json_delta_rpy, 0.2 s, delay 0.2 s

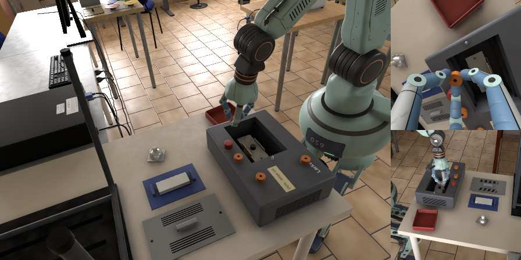R 343 -169 156, 3 -20 -98, -19 96 -21, 19, tips 0 -18 147, 14 9 146, -15 9 147. Base. Camera 825 254 664, -46 -60 -65, -74 67 -9

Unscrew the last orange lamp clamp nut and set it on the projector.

{"arm": {"position": {"x": 15.3, "y": -7.3, "z": -11.4}, "rotation": {"roll": 0.1, "pitch": 0.3, "yaw": -14.2}, "grip": 0.03}}
